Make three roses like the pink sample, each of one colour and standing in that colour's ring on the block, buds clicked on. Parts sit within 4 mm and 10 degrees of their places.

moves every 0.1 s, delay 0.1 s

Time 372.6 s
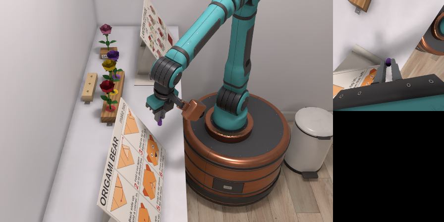C542 R491726497489599512575500567015

R463480578
R463479578
R464479578
R465479578
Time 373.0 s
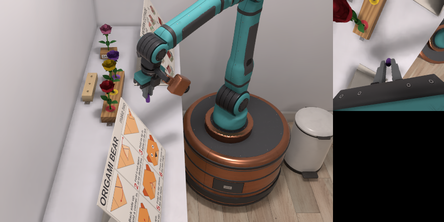C542 R479719522489599512575500567015

R466480579
R465480579
R463481578
R461481574
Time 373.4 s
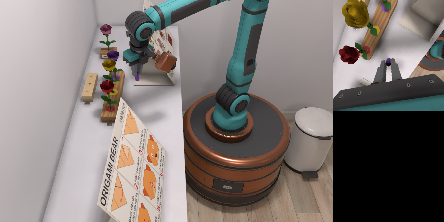C542 R467713548489599512575500567015

R460483569
R461485561
R463487552
R467489541
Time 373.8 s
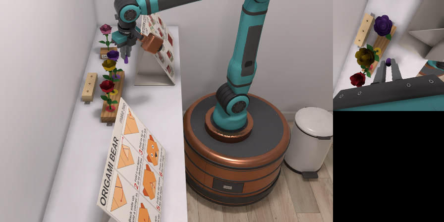C542 R454708570489599512575500567015

R471491531
R478494522
R484496515
R492497508
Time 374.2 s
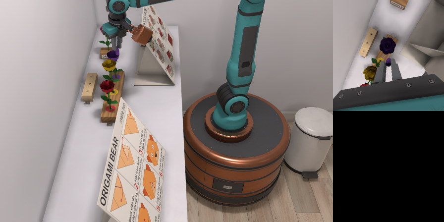C542 R445705580489599512575500566015

hold
R500498501
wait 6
R502499499
R502499498
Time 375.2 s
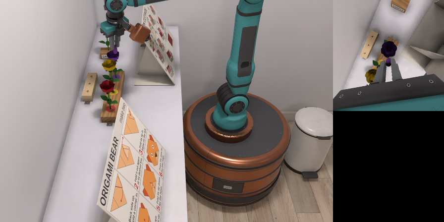C542 R443705582489599513575500566015

hold
hold
hold
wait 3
R496500510
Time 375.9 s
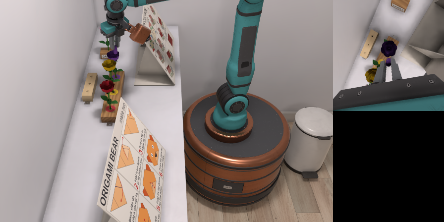C542 R443705581489599513575500566015

R491502519
R488508523
R490514519
R494517512
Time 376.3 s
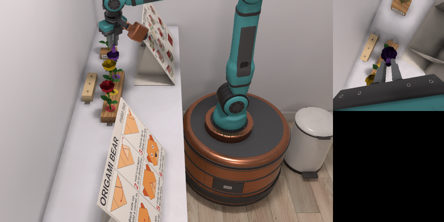C542 R440707586489599512575500566015

R498516506
R500515502
R501515500
R501515500
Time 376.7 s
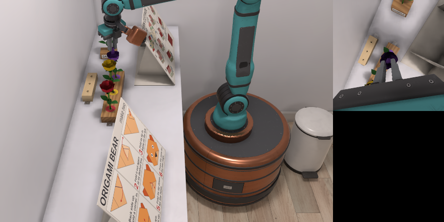C542 R439713589489599513575500566015

R502514500
R502509500
hold
hold
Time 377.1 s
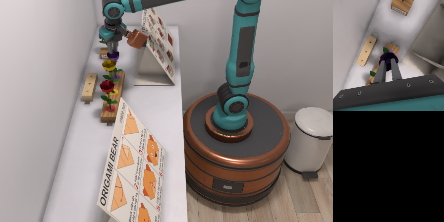C542 R439716589488598513575500566015

hold
hold
R500497500
R501492500
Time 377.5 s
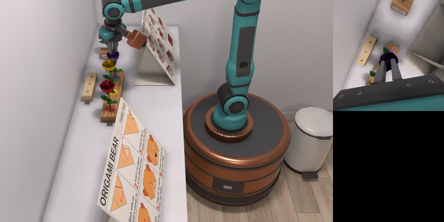C542 R439716589489598513575500566015

R501490500
hold
hold
R501498500
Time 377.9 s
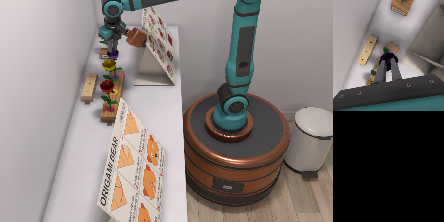C542 R439714589489599513575500566015

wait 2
R500501499
R500503499499500501500
R500505499
R500506499
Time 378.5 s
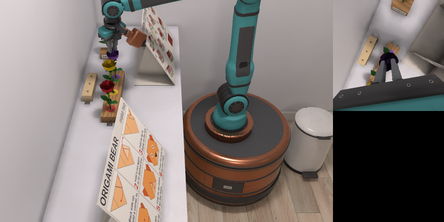C542 R439715588489599513575500566015

hold
hold
R501500500
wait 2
R501500500499500501509
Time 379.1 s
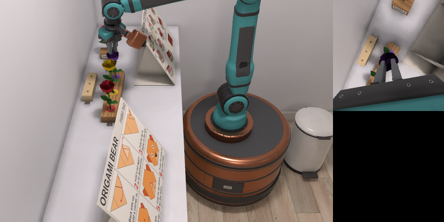C542 R439716588488599512575500566015

R502500501499500502500
R502500501499500502509
R502500501499500501509
hold
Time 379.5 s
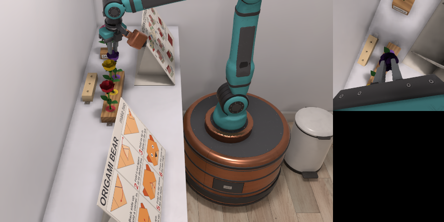C542 R439716588487598511575502566016

R501500500500500500509
hold
hold
R501500500500500500513
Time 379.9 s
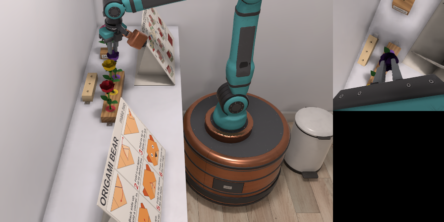C542 R439716588487598511575502566016

hold
R501497500
R501489500
R502480500500499500500
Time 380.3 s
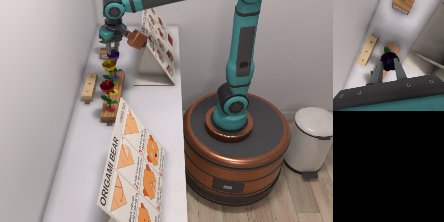C542 R439716588487599511575502566029

R504471499500494500500
R507467497500487500500
R511464495500478500500
R514461494500472500500
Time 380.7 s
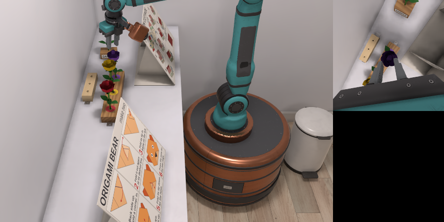C542 R440707588486599510569502573029

R515462494500471500500
R514465495500473500500
R511472496500478500500
R508479497500484500500
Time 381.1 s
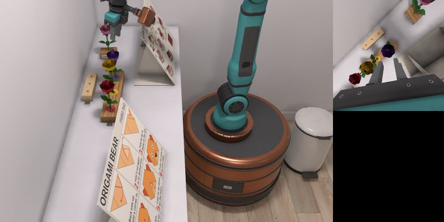C542 R444695586484599505542502591029

R505487498500491501500
hold
hold
hold
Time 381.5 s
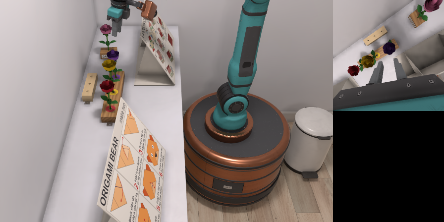C542 R446691586483598503532502595029

hold
hold
hold
hold
hold
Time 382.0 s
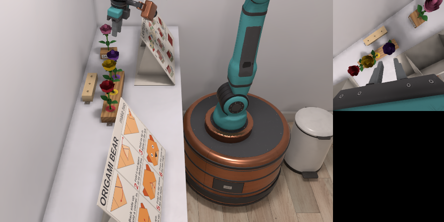C542 R446691586483598503532502595029

hold
hold
hold
hold
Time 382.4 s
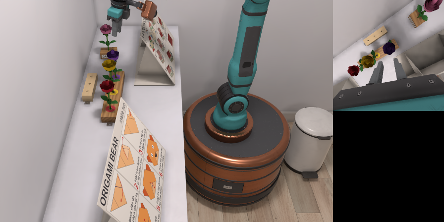C542 R446691586483598503532502595029

hold
hold
hold
hold
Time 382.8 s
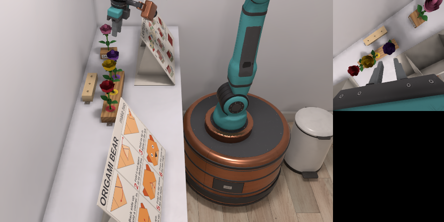C542 R446691586483598503532502595029

done
